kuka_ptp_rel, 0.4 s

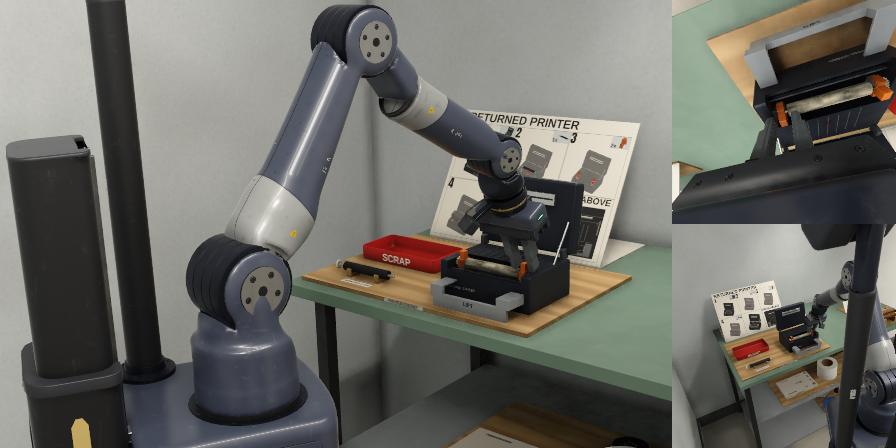R joints -18 40 81 8 35 -16, 598 197 94, 36 20 -91, -48 88 1, 23. Torso joints 487. Base. Camera -187 -1214 608, 29 92 -26, 95 -32 -5

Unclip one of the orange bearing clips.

PTP_REL {A1 0.12, A2 -0.19, A3 0.48, A4 0.34, A5 -0.67, A6 -0.40}
GRIP(0.3)
